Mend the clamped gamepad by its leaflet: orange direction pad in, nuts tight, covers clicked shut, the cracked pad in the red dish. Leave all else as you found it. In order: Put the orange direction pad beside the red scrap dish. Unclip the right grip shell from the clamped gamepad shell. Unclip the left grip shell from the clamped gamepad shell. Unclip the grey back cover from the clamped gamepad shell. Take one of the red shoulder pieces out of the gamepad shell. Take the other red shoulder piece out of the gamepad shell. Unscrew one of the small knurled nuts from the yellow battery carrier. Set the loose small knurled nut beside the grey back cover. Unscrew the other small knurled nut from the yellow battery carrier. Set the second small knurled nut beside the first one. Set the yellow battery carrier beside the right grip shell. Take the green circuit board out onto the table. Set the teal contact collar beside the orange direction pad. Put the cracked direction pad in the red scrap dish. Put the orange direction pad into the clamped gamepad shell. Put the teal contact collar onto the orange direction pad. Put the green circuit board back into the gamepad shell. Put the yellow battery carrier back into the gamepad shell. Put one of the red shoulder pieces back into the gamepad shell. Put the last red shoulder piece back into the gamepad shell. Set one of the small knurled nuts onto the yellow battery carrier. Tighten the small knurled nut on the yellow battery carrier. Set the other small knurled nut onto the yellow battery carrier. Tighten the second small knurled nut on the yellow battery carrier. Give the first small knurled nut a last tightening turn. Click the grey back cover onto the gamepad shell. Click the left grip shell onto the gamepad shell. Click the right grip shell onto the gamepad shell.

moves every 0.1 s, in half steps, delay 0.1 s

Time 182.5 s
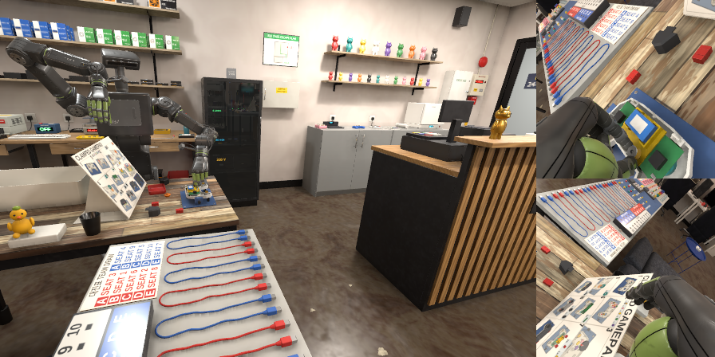C519 R322537531499600500542500409096t515488623i521606624m504606625r487607622l472604602e237471547 L419612537499600502484498599000t512462623i516441624m506456567r490459559l479460553e411567635

L494496502499396498500t505490497i502511497
L496494501497424499500t502495499i501505499m500499500
Lt500501500i500499500m500500502r500500501l500501501
L500496500499524498500t500502500i500497500
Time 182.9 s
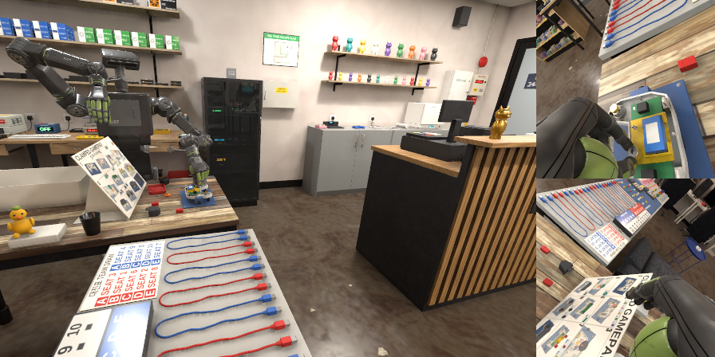C519 R322537531499600500542500409096t515488623i521606624m504606625r487607622l472604602e237471547 L419612538498600502431497572000t512463623i516441625m507456564r490458557l478459552e404577630

L503498501499572498500t500502500
L504498501500592500500i500498500
L503498497500592500500e529458511
L499498496500590500500t503504501i499499501m500500505r500501505l501501504
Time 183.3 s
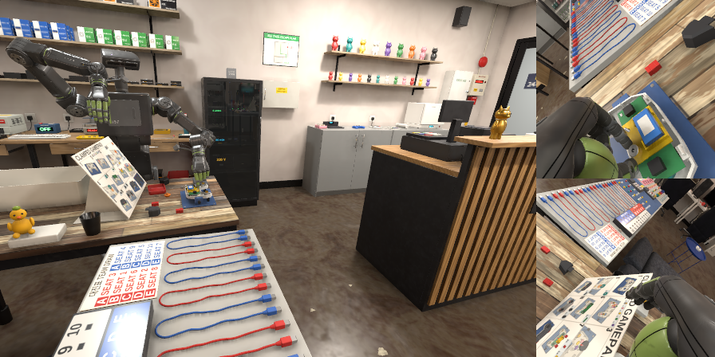C519 R322537532499600500542500409096t515488623i521606624m504606625r487607622l472604602e237471547 L420612538499600502475498597002t512465623i516439624m507456566r490458558l478460553e408573635

L495498497500590500500e513470477
L490498497500582500500t503501501i500501501m500500507r500501507l501501506
L492498501500550500500t501495499i500501499r500500504l500500503
L494498502498508501500t501489498i501507498m499500500r500500499l500499500
